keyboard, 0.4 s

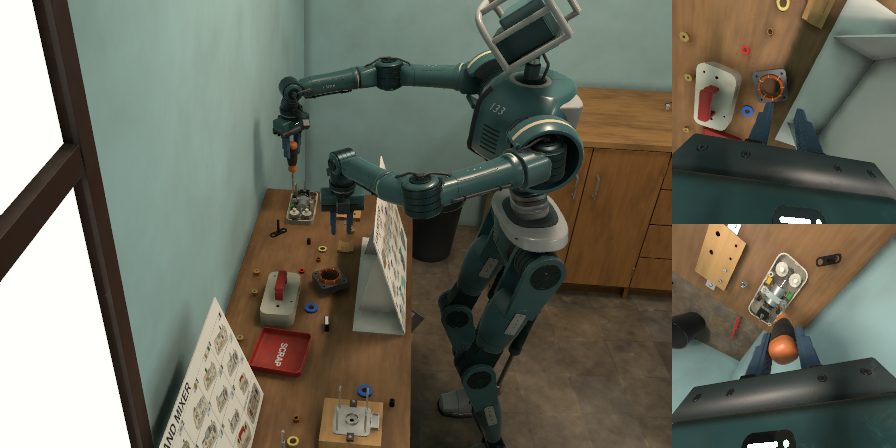R -117 1064 1946, 0 100 2, -70 1 -71, 31. L 34 1092 1571, 0 100 1, 100 0 9, 30. Base. Camera 1275, 1 56 83, 100 -2 0

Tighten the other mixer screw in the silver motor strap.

R> a1 s3 q51 l1 x31
